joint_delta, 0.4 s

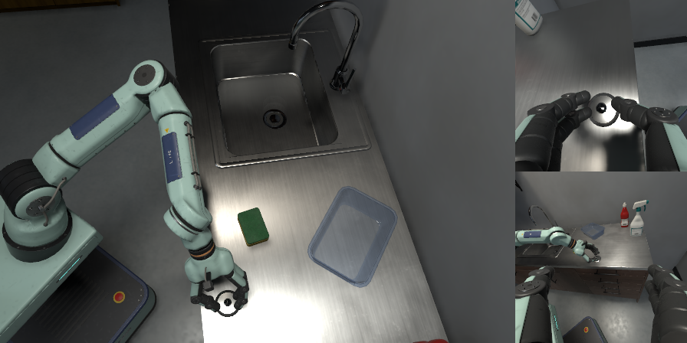R joints -30 -10 -13 112 14 55 28, 482 -64 1277, 39 75 -54, 77 -58 -25, 152, tips 0 -92 177, 15 90 178, -15 90 178. L joints -104 -52 -89 121 -101 61 80, 607 305 953, 53 -24 -81, -62 -77 -18, 33, tips 0 29 176, 15 -27 178, -15 -27 178. Torso joints 452. Camera 704 197 1973, -21 40 -89, 82 57 6

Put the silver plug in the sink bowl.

R500500500500500500499500 L498495491504489493508499t500501501i500500499m500500500
